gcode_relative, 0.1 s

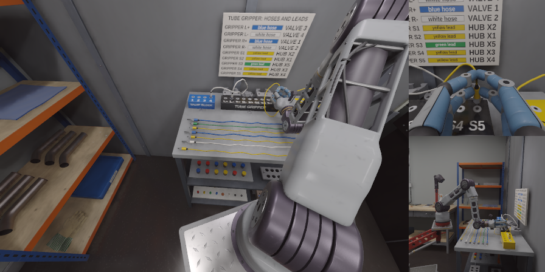R 823 -439 111, 93 -36 10, -36 -93 1, 0, tips 18 -5 146, 18 4 147, -18 10 145, -18 -12 145. Camera 287 166 500, 64 -20 -74, -30 -95 0

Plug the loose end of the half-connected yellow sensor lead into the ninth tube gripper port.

G91 G1 X0.4 Y-0.2 Z-2.4
